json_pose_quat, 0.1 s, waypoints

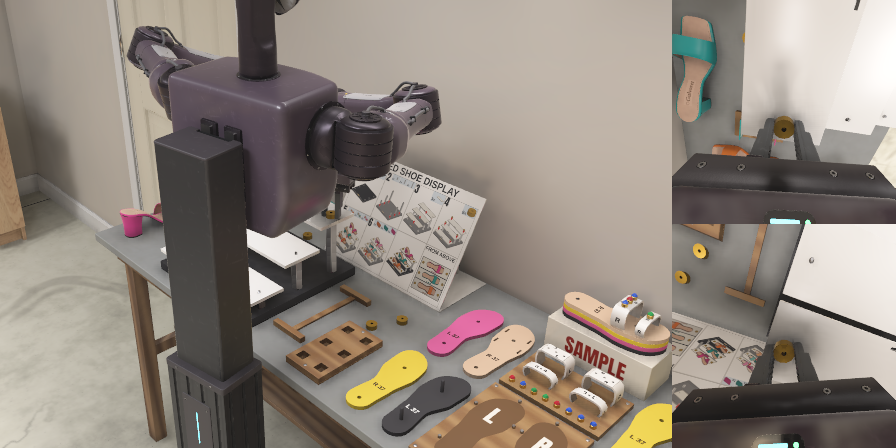R 425 120 198, 0 0 -100, -28 96 0, 25. L 471 436 199, 1 0 -100, -100 7 -1, 25. Base. Camera -952 -948 1106, 70 53 -48, 61 -79 1
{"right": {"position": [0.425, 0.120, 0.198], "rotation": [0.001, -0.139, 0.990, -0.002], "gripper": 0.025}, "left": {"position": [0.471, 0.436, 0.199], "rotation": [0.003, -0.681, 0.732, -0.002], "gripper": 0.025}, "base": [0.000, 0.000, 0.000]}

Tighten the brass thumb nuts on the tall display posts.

{"right": {"rotation": [0.000, -0.140, 0.990, -0.002], "gripper": 0.035}, "left": {"position": [0.471, 0.436, 0.201], "rotation": [0.002, -0.687, 0.727, -0.003], "gripper": 0.035}}
